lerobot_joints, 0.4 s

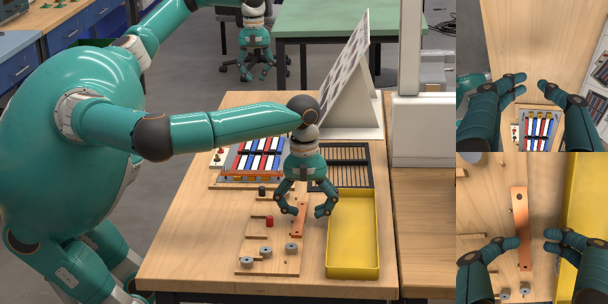R joints 107 81 -73 80 -82 90 -151, 582 -382 20, 2 1 -100, 100 -7 1, 33, tips 0 -26 129, 12 24 130, -12 24 131. L joints 136 93 -88 113 -67 96 46, 446 293 125, -1 0 -100, 100 -6 -1, 17, tips 0 17 146, 12 -16 147, -12 -17 147. Torso joints 364. Base. Camera 575 -1830 779, -10 92 -39, 100 8 -6
{"right_j1.pos": 106.8, "right_j2.pos": 80.7, "right_j3.pos": -72.6, "right_j4.pos": 80.5, "right_j5.pos": -82.0, "right_j6.pos": 89.9, "right_j7.pos": -151.1, "right_grip.pos": 26, "right_thumb_x.pos": 0.0, "right_thumb_y.pos": -25.6, "right_thumb_z.pos": 129.4, "right_index_x.pos": 11.5, "right_index_y.pos": 24.1, "right_index_z.pos": 130.5, "right_middle_x.pos": -11.5, "right_middle_y.pos": 24.3, "right_middle_z.pos": 130.7, "left_j1.pos": 135.7, "left_j2.pos": 92.7, "left_j3.pos": -87.5, "left_j4.pos": 113.4, "left_j5.pos": -67.0, "left_j6.pos": 95.6, "left_j7.pos": 46.2, "left_grip.pos": 13, "left_thumb_x.pos": 0.0, "left_thumb_y.pos": 17.5, "left_thumb_z.pos": 145.6, "left_index_x.pos": 11.5, "left_index_y.pos": -16.4, "left_index_z.pos": 146.6, "left_middle_x.pos": -11.5, "left_middle_y.pos": -16.6, "left_middle_z.pos": 146.7, "t1.pos": 363.9, "forward.pos": 0.0, "left.pos": 0.0, "turn_left.pos": 0.0}

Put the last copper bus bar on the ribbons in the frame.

{"right_j1.pos": 106.0, "right_j2.pos": 82.8, "right_j3.pos": -72.3, "right_j4.pos": 84.3, "right_j5.pos": -81.7, "right_j6.pos": 89.2, "right_j7.pos": -147.9, "right_grip.pos": 26, "right_thumb_x.pos": 0.0, "right_thumb_y.pos": -25.4, "right_thumb_z.pos": 129.3, "right_index_x.pos": 11.5, "right_index_y.pos": 23.5, "right_index_z.pos": 130.6, "right_middle_x.pos": -11.5, "right_middle_y.pos": 24.5, "right_middle_z.pos": 130.6, "left_j1.pos": 135.7, "left_j2.pos": 92.7, "left_j3.pos": -87.5, "left_j4.pos": 113.4, "left_j5.pos": -67.0, "left_j6.pos": 95.6, "left_j7.pos": 46.2, "left_grip.pos": 13, "left_thumb_x.pos": 0.0, "left_thumb_y.pos": 17.5, "left_thumb_z.pos": 145.6, "left_index_x.pos": 11.5, "left_index_y.pos": -16.1, "left_index_z.pos": 146.7, "left_middle_x.pos": -11.5, "left_middle_y.pos": -16.2, "left_middle_z.pos": 146.8, "t1.pos": 363.9, "forward.pos": 0.1, "left.pos": 0.0, "turn_left.pos": 0.0}
